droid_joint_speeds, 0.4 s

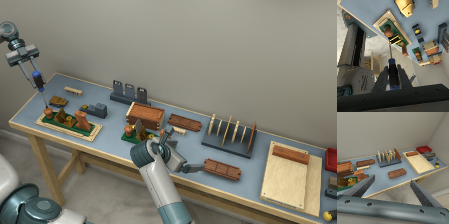R joints 57 67 -27 138 -123 104 61, 565 -413 237, 73 -15 -67, -21 -98 0, 128. L joints 106 72 -100 99 -29 82 100, 496 305 230, -20 -81 -56, 97 -25 1, 32. Torso joints 673. Base. Camera -80 -747 1200, 58 38 -72, 59 -81 4

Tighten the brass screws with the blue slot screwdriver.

[0.00, 0.00, 0.00, 0.00, 0.00, 0.00, 0.00, 0.00, 0.08, -0.03, 0.03, 0.10, -0.02, -0.15, 0.23, 1.00, 0.000, 0.000, 0.000, 0.000]
